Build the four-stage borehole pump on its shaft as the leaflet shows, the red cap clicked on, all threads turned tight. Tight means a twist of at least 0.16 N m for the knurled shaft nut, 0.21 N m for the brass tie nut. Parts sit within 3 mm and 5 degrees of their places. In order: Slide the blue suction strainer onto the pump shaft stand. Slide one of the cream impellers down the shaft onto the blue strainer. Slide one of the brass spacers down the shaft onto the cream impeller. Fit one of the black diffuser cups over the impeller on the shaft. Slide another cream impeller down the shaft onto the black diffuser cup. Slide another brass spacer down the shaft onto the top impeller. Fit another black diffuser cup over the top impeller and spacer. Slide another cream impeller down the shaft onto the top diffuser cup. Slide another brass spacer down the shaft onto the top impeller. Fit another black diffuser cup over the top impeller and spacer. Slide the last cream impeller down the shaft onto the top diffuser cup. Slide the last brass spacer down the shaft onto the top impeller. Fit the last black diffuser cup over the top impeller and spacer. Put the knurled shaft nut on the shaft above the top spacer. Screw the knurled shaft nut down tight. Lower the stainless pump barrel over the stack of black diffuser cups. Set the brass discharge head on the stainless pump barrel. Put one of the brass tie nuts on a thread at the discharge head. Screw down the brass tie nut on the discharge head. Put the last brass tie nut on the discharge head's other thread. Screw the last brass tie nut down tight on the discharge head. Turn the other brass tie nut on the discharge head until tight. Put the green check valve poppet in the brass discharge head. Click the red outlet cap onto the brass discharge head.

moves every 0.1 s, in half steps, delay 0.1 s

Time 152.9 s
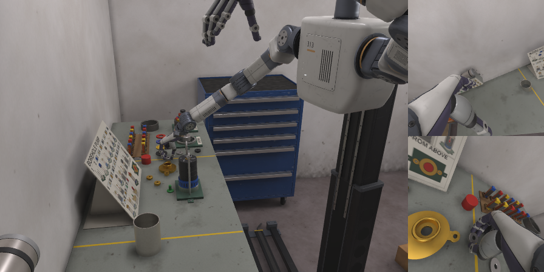C522 R454690639500600501405500530020t515529624i524564626m506563625r490540562l479539556e544594632 L517521438500600500592500538096t515512623i521394624m504394625r487393622l472396602e597511400

Rt501509498i499495498m500497499r500500497l501501498
R500490500500498500500m500496499l501501498
R500476500500496500500i499494499r500501498l500501498
R497454501500486500500r500501498
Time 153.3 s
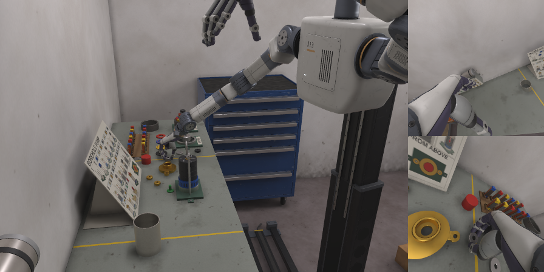C522 R454689639500600501404500529019t515529624i523564625m506562625r490540559l479540553e545592634 L517521438500600500592500538096t515512623i521394624m504394625r487393622l472396602e597511400

R497434501498470499500t501509498l500501499
R500422500498456499500t501510498r499501499l500501499
R504422502500452500500t501511497i499493498m500496498r499501499
R502424501500452500500
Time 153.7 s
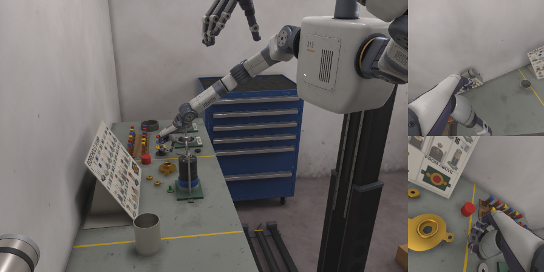C522 R454676639500600500400500508019t515529624i523564626m506562625r490541557l478542552e545578644 L517521438500600500592500538096t515512623i521394624m504394625r487393622l472396602e597511400

R500424500500452500500r500501499
R498420499498450499500
R501418498498448499500
R502414494498444499500
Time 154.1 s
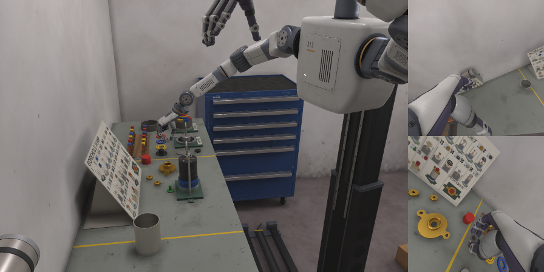C522 R454661640500600501403500474019t515529624i523564626m506562625r490542556l478542551e546568649 L517521438500600500592500538096t515512623i521394624m504394625r487393622l472396602e597511400

R505414489500438500500
R507418479500434500500
R510428471500434500500
R515442463498434499500
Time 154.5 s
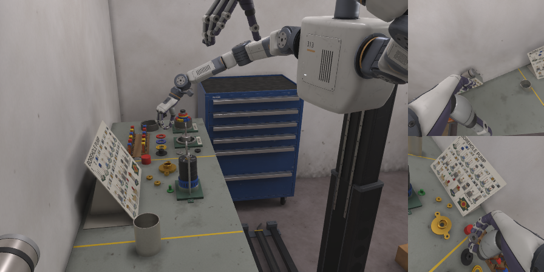C522 R455644637500600501423500437019t515529624i523564626m506562625r490542556l478542551e547564651 L517521438500600500592500538096t515512623i521394624m504394625r487393622l472396602e597511400

R518450456498434499500
R521460448499434497500
R524466443501434498500
R527476435500434500500
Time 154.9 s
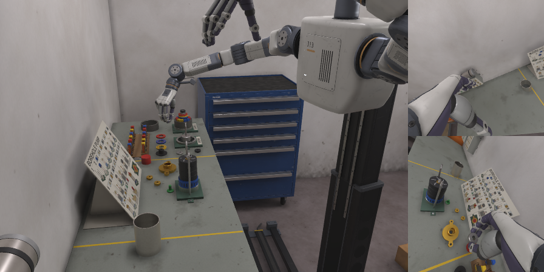C522 R459634627500600500459500409019t515529624i523564626m506562625r490542556l478542551e543565649 L517521438500600500592500538096t515512623i521394624m504394625r487393622l472396602e597511400

R529484430500436500500
R532490422501436498500e475518477
R534494417501436498500e469516474
R534500412499436497500
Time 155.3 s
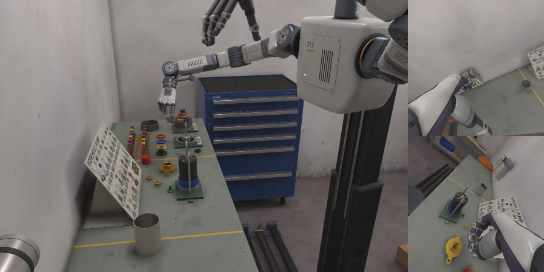C522 R465631612500600501504501400019t515529624i523564626m506562625r490542556l478542551e539568645 L517521438500600500592500538096t515512623i521394624m504394625r487393622l472396602e597511400

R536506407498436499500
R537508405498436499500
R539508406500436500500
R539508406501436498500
